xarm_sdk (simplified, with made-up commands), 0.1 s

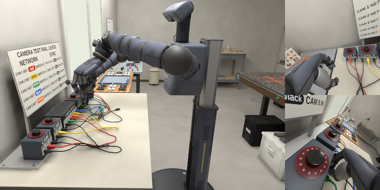R 642 -165 48, 8 -4 -100, 0 -100 4, 7, tips 14 36 124, 23 58 125, 7 58 125, -10 43 56, -22 42 51. L 495 361 301, 5 -6 -100, -82 -58 0, 33, tips 15 -22 124, 23 -71 125, 6 -71 125, -10 -40 66, -21 -39 59. Base. Camera 280 1162 544, -2 -95 -31, -100 1 1
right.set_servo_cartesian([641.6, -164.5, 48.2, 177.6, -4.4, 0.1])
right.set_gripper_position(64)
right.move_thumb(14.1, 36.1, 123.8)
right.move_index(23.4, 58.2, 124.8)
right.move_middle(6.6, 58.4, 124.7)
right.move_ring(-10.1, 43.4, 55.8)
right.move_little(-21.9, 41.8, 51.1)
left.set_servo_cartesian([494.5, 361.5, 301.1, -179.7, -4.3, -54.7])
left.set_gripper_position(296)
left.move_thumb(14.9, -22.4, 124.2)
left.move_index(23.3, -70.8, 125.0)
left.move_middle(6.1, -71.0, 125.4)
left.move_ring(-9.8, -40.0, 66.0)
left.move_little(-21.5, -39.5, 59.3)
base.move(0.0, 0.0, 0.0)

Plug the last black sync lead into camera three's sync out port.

right.set_servo_cartesian([643.2, -164.4, 48.3, 177.6, -4.5, 0.1])
right.set_gripper_position(0)
right.move_thumb(17.2, 55.3, 116.7)
right.move_index(21.5, 49.2, 121.5)
right.move_middle(5.7, 48.8, 120.1)
right.move_ring(-10.3, 43.7, 55.6)
right.move_little(-21.4, 41.0, 51.3)
left.set_servo_cartesian([495.1, 361.3, 300.9, -179.8, -4.3, -54.7])
left.move_thumb(15.1, -22.5, 124.8)
left.move_index(23.5, -70.2, 125.2)
left.move_middle(6.5, -70.9, 125.2)
left.move_ring(-9.9, -40.1, 65.6)
left.move_little(-21.0, -39.6, 58.4)
base.move(0.1, 0.0, 0.0)
